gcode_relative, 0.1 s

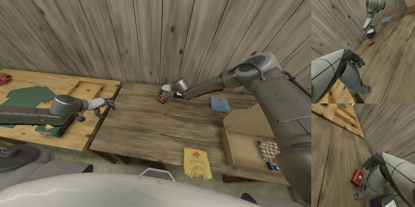R 695 24 107, 8 -2 -100, 58 81 3, 84, tips 10 1 134, 25 101 135, 6 101 135, -11 101 131. L 442 366 184, 8 -5 -100, -85 51 -9, 68, tips 12 -9 134, 25 -93 136, 7 -94 135, -12 -94 131. Base. Head 9 52. Camera 130 14 735, 61 9 -79, 15 -99 0

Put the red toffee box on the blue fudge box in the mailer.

T1 G91 G1 X8.5 Y3.9 Z-3.0 A0.0 B0.0 C0.0 S83.7
T2 G91 G1 X0.0 Y0.0 Z0.0 A0.0 B0.0 C0.0 S68.8
